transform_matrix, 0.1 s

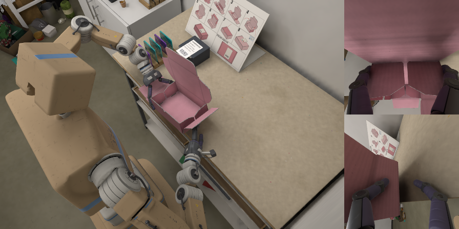R 414 -167 909, 74 62 -27, -7 -32 -94, 55, tips 0 -36 146, 0 35 146. L 417 89 868, 1 -74 -67, 100 0 1, 126, tips 0 90 136, 0 -72 146. Base. Camera 60 -624 1968, 25 48 -84, 79 -60 -11
right matrix: 0.670 -0.070 0.739 0.414 -0.716 -0.322 0.619 -0.167 0.195 -0.944 -0.266 0.909; gripper: 0.055; thumb: 0.000 -0.036 0.146; index: 0.000 0.035 0.146
left matrix: 0.008 1.000 0.006 0.417 0.668 -0.001 -0.744 0.089 -0.744 0.010 -0.668 0.868; gripper: 0.126; thumb: 0.000 0.090 0.136; index: 0.000 -0.072 0.146
base: 0.000 0.000 0.000

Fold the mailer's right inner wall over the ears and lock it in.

right matrix: 0.643 -0.071 0.762 0.410 -0.757 -0.209 0.619 -0.170 0.116 -0.975 -0.188 0.909; gripper: 0.053; thumb: 0.000 -0.034 0.146; index: 0.000 0.035 0.147
left matrix: 0.009 1.000 0.009 0.417 0.668 0.001 -0.744 0.089 -0.744 0.012 -0.668 0.867; thumb: 0.000 0.064 0.147; index: 0.000 -0.030 0.152
